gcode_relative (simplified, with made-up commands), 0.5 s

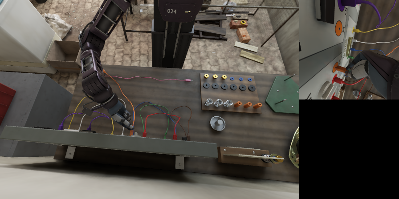R 570 -156 213, 56 80 -22, -1 -26 -97, 0, tips 9 34 104, 13 48 107, 5 37 55, -8 35 48, -18 35 44. Base. Camera 651 -64 739, -36 -6 -93, -9 100 -3

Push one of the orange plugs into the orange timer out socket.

G91 G1 X0.5 Y0.8 Z3.7
M100 (thumb) 0.7 4.9 -1.1
M100 (index) 1.4 -5.3 -1.5
M100 (middle) 0.0 1.0 -0.9
M100 (ring) 0.1 1.3 -1.4
